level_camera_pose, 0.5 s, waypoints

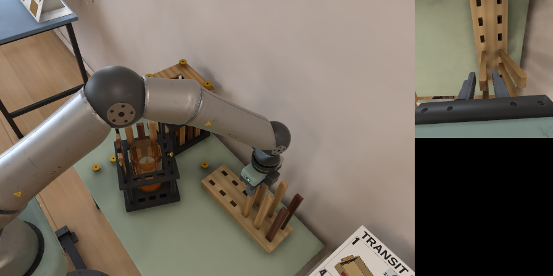R 183 768 442, 0 100 0, 75 0 66, 30. Base. Camera 985, 5 78 62, 100 -6 0
R546692360500600500575500566030 B500500500

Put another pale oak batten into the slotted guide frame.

R545693360500600500574500567000
